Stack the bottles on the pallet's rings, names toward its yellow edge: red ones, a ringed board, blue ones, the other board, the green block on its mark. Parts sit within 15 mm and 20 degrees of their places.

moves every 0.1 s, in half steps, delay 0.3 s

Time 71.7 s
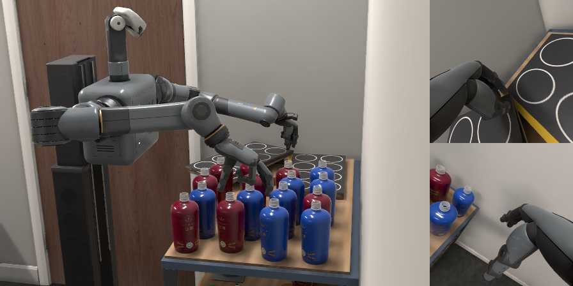C517 R515637586500600500598500480096t517487622i529606623m506607625r487540567e400593585 L568684824500600500448500415007t517463621i525439624m506439623r487460566e466632826

Lm500498501
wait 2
L500502500
hold
L500504500
L499504501
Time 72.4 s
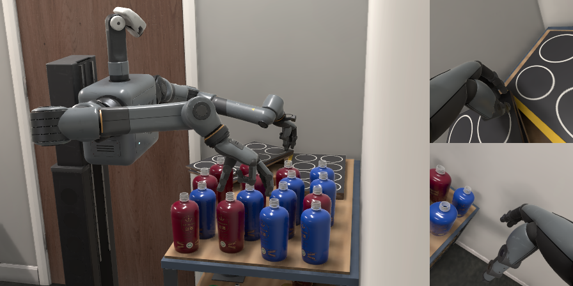C517 R515636586500600500598500480096t517487622i529606623m506607625r487540567e400593585 L568684824500600500447500415018t516471623i525436624m506436625r487460567e466632827

L499504501
L500504500
L500506500
L500500500t501499500
hold
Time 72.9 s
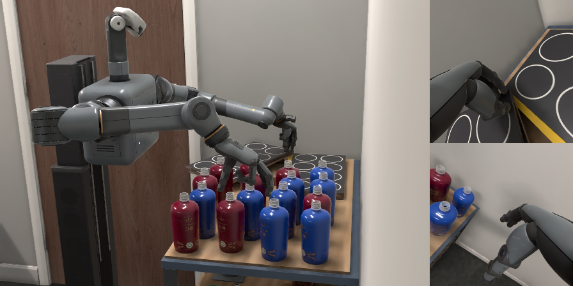C517 R515636586500600500598500480096t517487622i529606623m506607625r487540567e400593585 L568685824501600500447500415018t516471623i525436624m506436625r487460567e466632827

Lt501500500
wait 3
L510496501
L520494503
L527496501
L530498501
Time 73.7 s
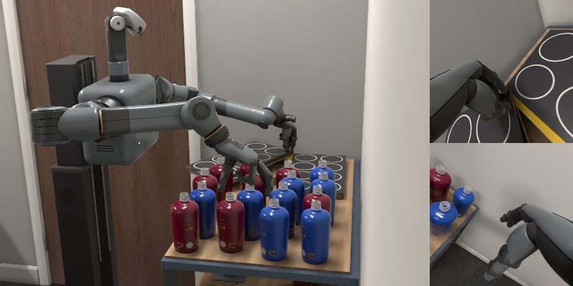C517 R515636586500600500598500480096t517487622i529606623m506607625r487540567e400593585 L568685824500600500447500415018t517471623i525436624m506436625r487460567e466632826

L527504501
L520510500
L504512501
L490512502
L483506500
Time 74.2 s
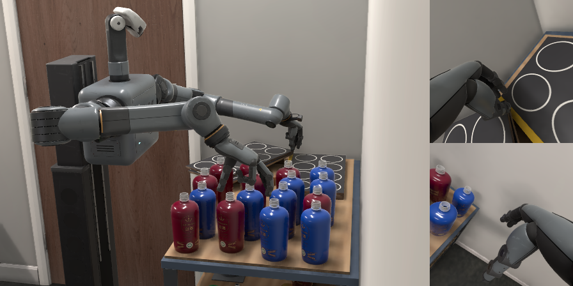C517 R515637586500600500598500480096t517487622i529606623m506607625r487540567e400593585 L575685824500600500447500415018t517471623i525436624m506436625r487460567e472635822

L480500500500498500500
L477500503t499500500
L476502502500498500500
L476502502500496500500
L476500502
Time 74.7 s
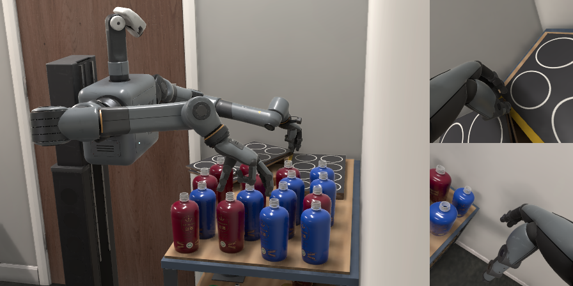C517 R515637586500600500598500480096t517487622i529606623m506607625r487540567e400593585 L572687825500600500448500415018t518470623i525436624m506436625r487460567e469634824

L479500502500498500500t498501501m500501500
L484502502
L492502500t498502500
Lt498502500
Lm500502499
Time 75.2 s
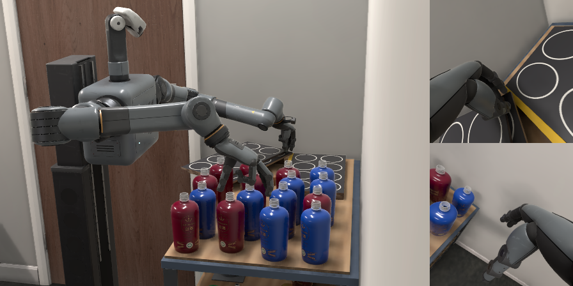C517 R515637586500600500598500480096t517487622i529606623m506607625r487540567e400593585 L566687825501600500450501414017t517470624i525436624m506435625r487460567e464633827

hold
L500500500t499502500
hold
hold
Lm500501500
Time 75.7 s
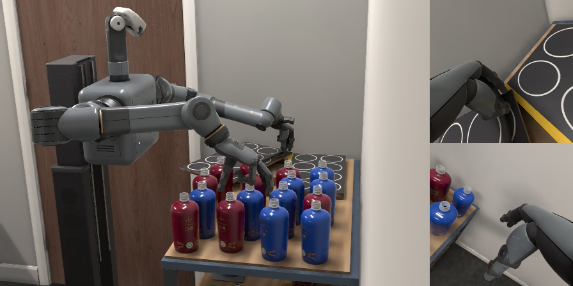C517 R515637586500600500598500480096t517487622i529606623m506607625r487540567e400593585 L566687825500600500450500414018t516471624i525436624m506436624r487460567e464633827

Lt500504500i500497500m500497500
L504492501t500510500i501492500m500491500
L510482501t500514500i501490500m500489500
L507460501t501508500e507480504
L501442501t501502500e503470508
L500444500
L500460500
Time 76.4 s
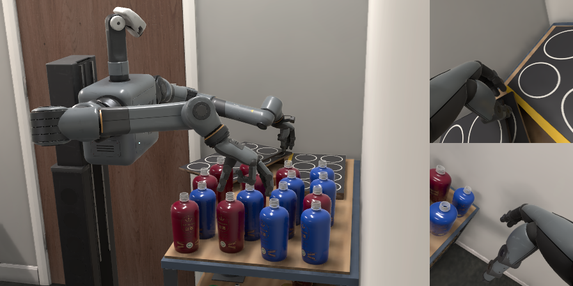C517 R515637586500600500598500480096t517487622i529606623m506607625r487540567e400593585 L567685825500600500450500414038t516482624i526427624m506427624r487460567e465631827

L500480500t500499500
hold
hold
hold
Rt500502501i500498501m500498500 L497492492500506500500
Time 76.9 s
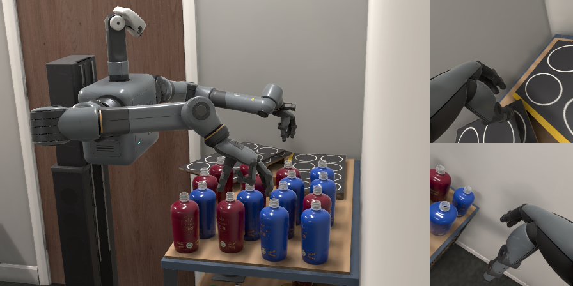C517 R515637586500600500598500480096t517487622i529606623m506607625r487540567e400593585 L567674825501600500450501414040t517482624i526425624m506425624r487460567e465627828

Rt500507502i499493501m500492500 L494486480500518500500
Rt500511502i499489501m500488500 L485474463500534500500
Rt500510501i499488500m500488500 L478464448500550500500
Rt500512500i499489500m500488500 L474452435499562501500
Rt500510500i499488500m500488500 L471446424499572501500
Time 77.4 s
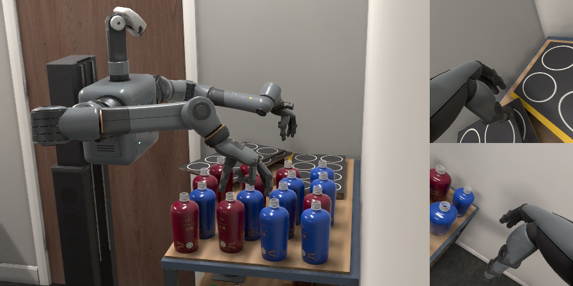C517 R515637586500600500598500480089t517493624i528598625m506600625r487540567e400593585 L565671821501600500438501422040t517482624i526425624m506425624r487460567e462624830

Rt500510500i499488500m500488500 L470444418499576501500
Rt500511500i499488500m500488500 L470444418499576501500
Rt500510500i500495500m500495500 L471450421499576501500
Rt500509500i500496500m500495500 L471458421500576500500
Rt500502500i500497500 L471468421499576501500
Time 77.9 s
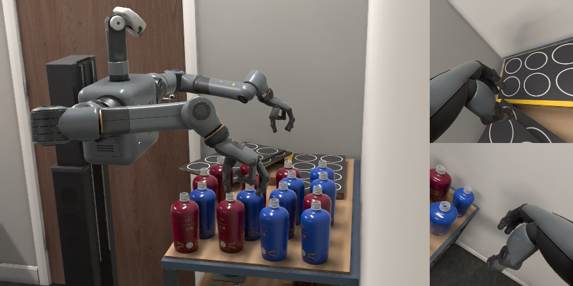C517 R515637586500600500598500480054t517510624i527579625m506581625r487540567e400593585 L557656801500600500403500478040t517482624i526425624m506425624r487460567e451616835

Rt501512498i499490499m500490498r500500498 L471476421499576501500
Rt500501500i500499500m500499500r500501500 L471484421497576500500
Rm500501500r500500501 L471488421499578501500
Rr500500501 L471494421499578501500
L471496421499576501500
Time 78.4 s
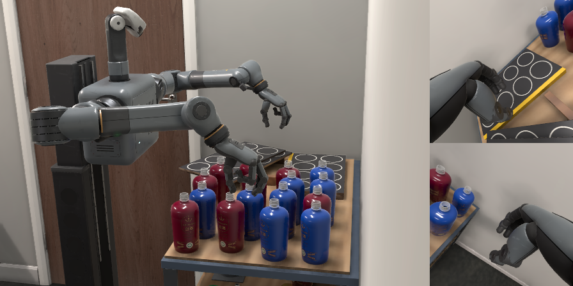C517 R515636586500600500598500480032t518522623i526571624m506572624r487540566e400593585 L549648779501600501412500548040t517482624i526425624m506425624r487460567e451617835

L471498421499576501500
L471498421499576501500
L472502420499576501500
L472504420499576501500
L470504418499576501500
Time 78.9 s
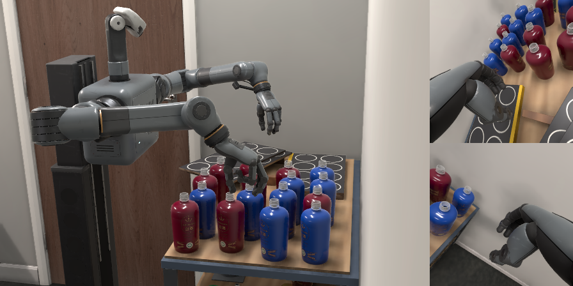C517 R515636586500600500598500480040t517518624i526575625m506575624r487540567e400593585 L540647757501600501468499595040t517482624i526425624m506425624r487460567e463617831

L470506418499576501500
L469510420499576501500
L471512421500574500500
L472512428500568500500
L476510438500560500500
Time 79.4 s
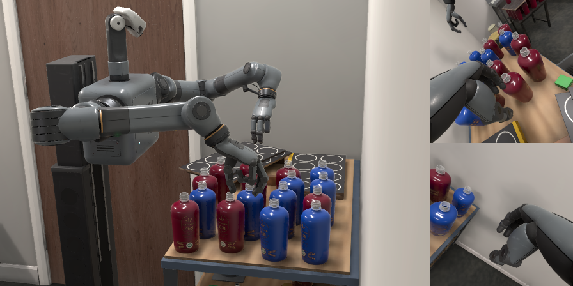C517 R515637586500600500598500480040t517518624i526575625m506575624r487540567e400593585 L531649735500600500540500592040t517482624i526425624m506425624r487460567e485627816

L484508456500542500500
L488504475500524500500
L496502490500510500500
hold
hold
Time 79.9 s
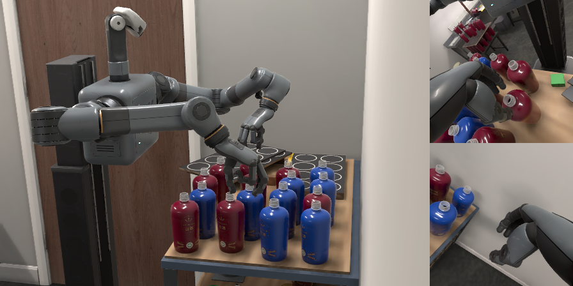C517 R515637586500600500598500480040t517518624i526575625m506575624r487540567e400593585 L526652720500600500578499563040t517482624i526425624m506425624r487460567e498631800

hold
L499518499499500501500t500497500i500502500m500502500
L497534500t500495500i500504500m500504500
L499540501t500495500i500504500m500504500
L499536499499502499500t500496500i500504500m500504500
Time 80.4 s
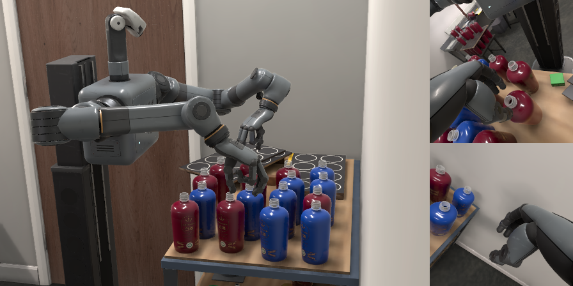C517 R515637586500600500598500480040t517518624i526575625m506575624r487540567e400593585 L526653720500600500579500562039t517481624i526425624m506425624r487460567e498632800

L499522499t500495499r500500499
L497508500500500500500t500499500r500499500
Lt500495499i500502500m500502500r500500499
L500500500t501488497i500506499m500506498r500500497
Lt500497500i500504500m500504500r500500501
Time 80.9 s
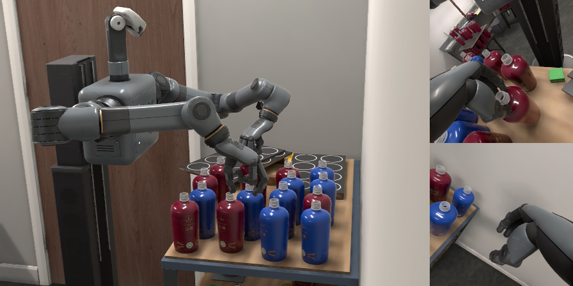C517 R515637586500600500598500480040t517518624i526575625m506575624r487540567e400593585 L525661720500600499579500561027t517474623i526431624m506431624r487460566e496635800

Lt500504501i500504500m500504501r500500501
L500498500t500499500i500501500m500500501
Lt501487497i500506498m500504498r500500498
Lt502477492i499510496m500508495r500500497
L500498500t502477491i499511496m500510495
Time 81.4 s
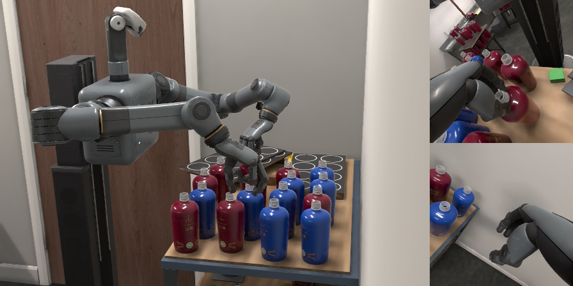C517 R515637586500600500598500480040t517518624i526575625m506575624r487540567e400593585 L525661720500600499579500561021t517473623i525435625m506435625r487460566e496635800

L500486500t503477492i499513496m500511496r500500497
L499472499r500500497
L499464499
L500464500r500500497
L499476501
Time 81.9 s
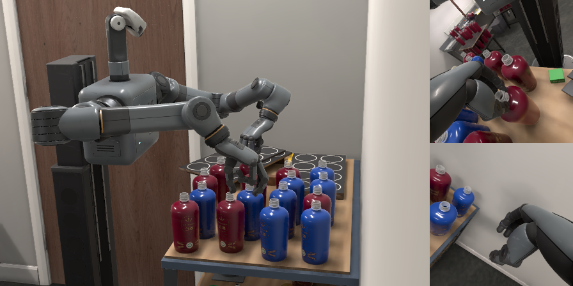C517 R515637586500600500598500480040t517518624i526575625m506575624r487540567e400593585 L525658720500600500579500561016t517468622i525435624m506436624r487460562e497634800

hold
Lr500499498
hold
L501496501500498500500
L507494507500492500500r500499499
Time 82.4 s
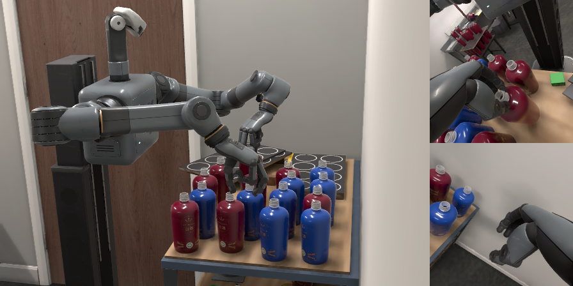C517 R515637586500600500598500480040t517518624i526575625m506575624r487540567e400593585 L525654720500600499579500561016t517468623i525435624m506436624r487459559e498632800

L514490517500482500500
L527484532500464500500
L542478546501446499500e471476550
L550478557501436499500
L555478561500434500500
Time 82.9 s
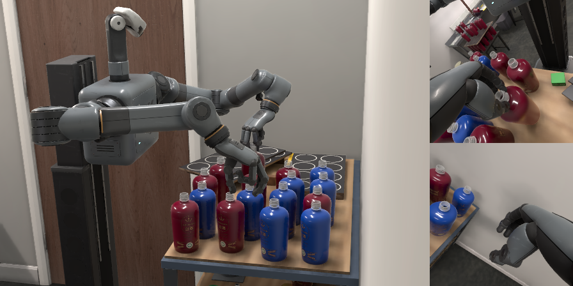C517 R515637586500600500598500480040t517518624i526575625m506575624r487540567e400593585 L529652723500600500569500573016t517468623i525435624m506436624r487458557e495631804

L556480560500432500500
L559480560501432499500
L559480560501432499500
L558482561501432499500
L558484561501432499500
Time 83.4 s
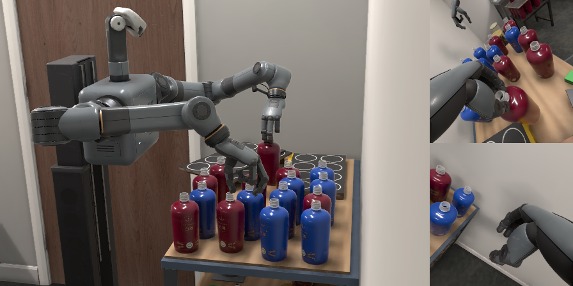C517 R515637586500600500598500480040t517518624i526575625m506575624r487540567e400593585 L545647740500600500511500599016t517468623i525435624m506436624r487458557e485625817

L558486561501432499500
L559486563500430497500
L559488563500430497500
L556488563500432500500
L556490563500432500500
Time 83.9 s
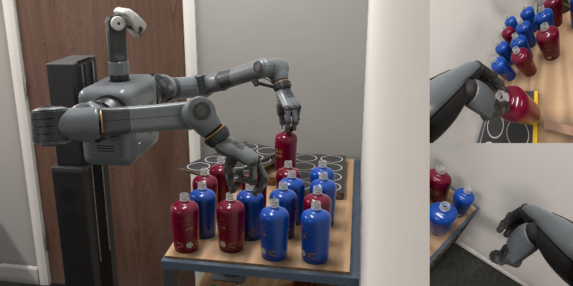C517 R515637586500600500598500480040t517518624i526575625m506575624r487540567e400593585 L561643757500600500447499585016t517468623i525435624m506436624r487458557e478619824

L559490563501430499500
L559494563501432499500
L558496564501432499500
L556498563503432500500
L555500564503430500500
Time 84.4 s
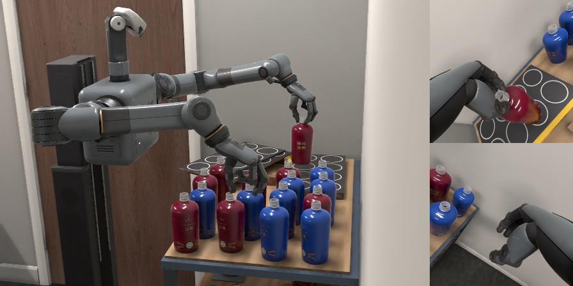C517 R515637586500600500598500480040t517518624i526575625m506575624r487540567e400593585 L578642774499600499406499535016t517468623i525435624m506436624r487458557e478616824

L555502564501430499500
L555506564501430499500
L553508566503432500500e547502457
L553512566503432500500
L553514566503430500500
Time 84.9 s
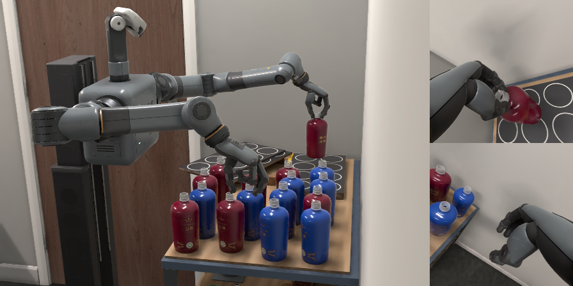C517 R515637586500600500598500480040t517518624i526575625m506575624r487540567e400593585 L594643792499600498405499469016t517468623i525435624m506436624r487458557e488618816

L550518560503434500500
L545520554504440499500
L529522536504458499500
L514522520504476499500
L504520507501490499500
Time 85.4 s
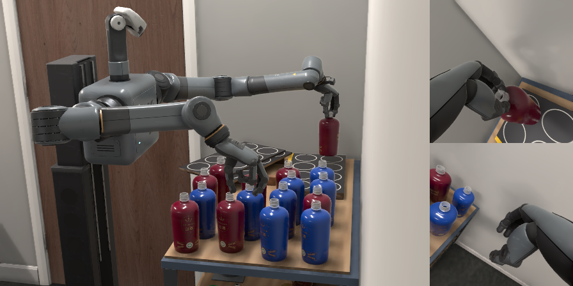C517 R515637586500600500598500480040t517518624i526575625m506575624r487540567e400593585 L608649810499600498441498419016t517468623i525435624m506436624r487458557e503617797

L501514501
L499506499
hold
hold
hold
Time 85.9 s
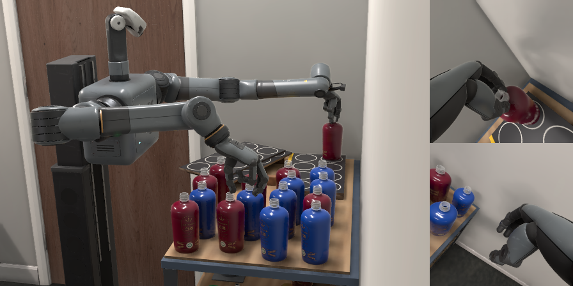C517 R515637586500600500598500480040t517518624i526575625m506575624r487540567e400593585 L610654813500600499451499413016t517468623i525435624m506436624r487458557e507617791

hold
hold
L499496499
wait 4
L499498499
L499500499
L497502500
L499504501
L500496500
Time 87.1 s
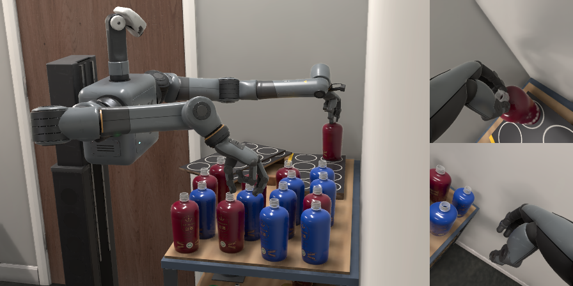C517 R515637586500600500598500480040t517518624i526575625m506575624r487540567e400593585 L610655813500600499451499413016t517468623i525435624m506436624r487458557e507618791

hold
hold
hold
hold
hold
